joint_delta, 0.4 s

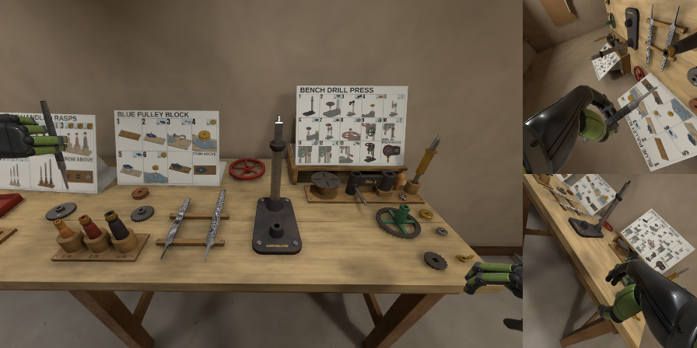R joints -20 38 67 127 94 -98 -29, 269 -419 117, 22 12 -97, 84 48 25, 48, tips 15 16 124, 24 78 125, 6 79 125, -10 41 65, -21 39 60. L joints 41 68 4 86 109 -74 -111, 525 454 318, 93 -1 -36, 1 100 0, 13, tips 16 -32 124, 23 -61 125, 7 -60 125, -10 -42 56, -22 -41 51. Torso joints 330. Base. Camera 108 -1 517, 82 -1 -57, -2 -100 0

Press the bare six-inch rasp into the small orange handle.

R500501500501500500501501t500500500r500500500l501500500 L259390811499515467292487t500485495i499506498m499509496r500500500l501501501 B500500500
